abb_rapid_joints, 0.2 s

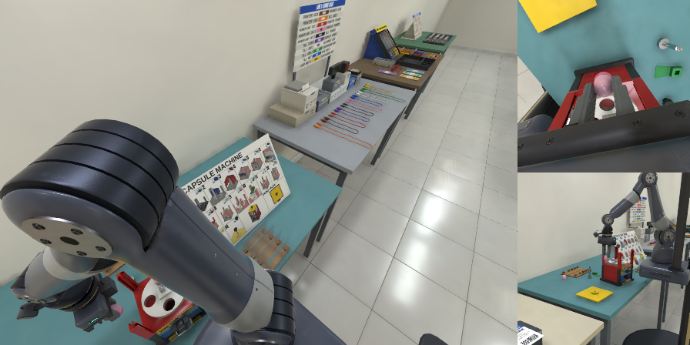R joints -38 28 104 0 49 -44, 358 231 955, 0 0 -100, 99 -15 0, 25. Torso joints 531. Base. Camera -5 93 1560, 47 -54 -70, -75 -66 0
MoveAbsJ [-37.7,27.6,103.6,0.2,48.6,-44.1], vmax, fine, tool0;
g_MoveTo 25.1;
Set_torso [530.8];
Set_base [0.0,0.0,0.0];

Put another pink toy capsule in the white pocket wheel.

MoveAbsJ [-35.5,22.2,105.5,0.1,52.6,-44.7], vmax, fine, tool0;
g_MoveTo 22.3;
Set_base [0.0,0.1,0.0];
